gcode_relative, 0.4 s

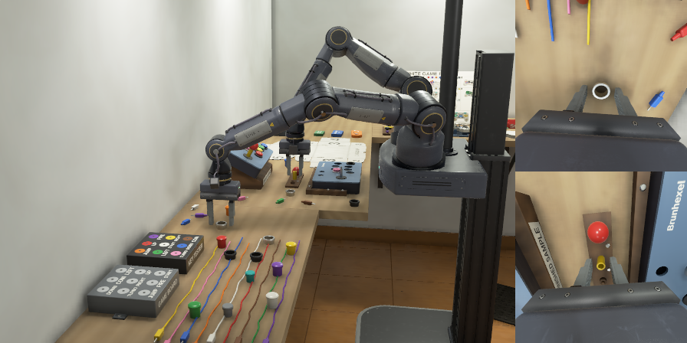R 485 -112 36, 0 0 -100, -100 -1 0, 32. L 634 390 23, 0 0 -100, 100 0 0, 51. Base. Camera 197 1953 640, 20 -94 -28, -98 -20 -2

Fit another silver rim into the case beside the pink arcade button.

T1 G91 G1 X0.0 Y-0.5 Z0.2 A0.0 B0.0 C0.0 S11.4
T2 G91 G1 X-0.1 Y0.4 Z-0.8 A-0.1 B0.1 C0.0 S3.8
